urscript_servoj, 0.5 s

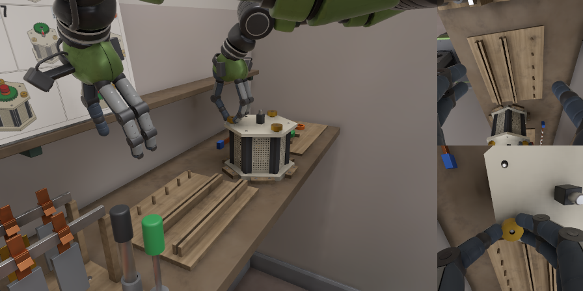R joints -36 12 75 -25 -57 -136, 510 46 141, -4 0 -100, -100 0 4, 16, tips 0 -16 145, 12 15 146, -12 18 147. L joints 36 4 94 35 -76 138, 475 402 202, -3 -21 -98, 99 -14 0, 99, tips 0 59 146, 12 -58 147, -12 -57 147. Torso joints 842. Base. Camera 102 666 351, 55 -75 -36, -81 -58 -3
servoj([-0.6278, 0.2034, 1.3102, -0.4417, -0.9972, -2.3713]) # right
rq_move(223) # right
set_thumb([0.000, -0.016, 0.145]) # right
set_index([0.012, 0.015, 0.146]) # right
set_middle([-0.012, 0.018, 0.147]) # right
servoj([0.6236, 0.0635, 1.6430, 0.6192, -1.3213, 2.4146]) # left
rq_move(54) # left
set_thumb([0.000, 0.059, 0.146]) # left
set_index([0.012, -0.058, 0.147]) # left
set_middle([-0.012, -0.057, 0.147]) # left
set_torso([0.842])
set_base([0.000, 0.000, 0.0000])

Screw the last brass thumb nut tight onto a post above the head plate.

servoj([-0.6704, 0.4279, 0.9791, -0.6236, -1.6607, -1.1844]) # right
rq_move(255) # right
set_thumb([0.000, 0.011, 0.129]) # right
set_index([0.012, -0.006, 0.136]) # right
set_middle([-0.012, -0.007, 0.135]) # right
servoj([0.6223, 0.0647, 1.6411, 0.6184, -1.3203, 2.4155]) # left
rq_move(53) # left
set_middle([-0.012, -0.058, 0.147]) # left
set_base([0.000, 0.000, -0.0001])
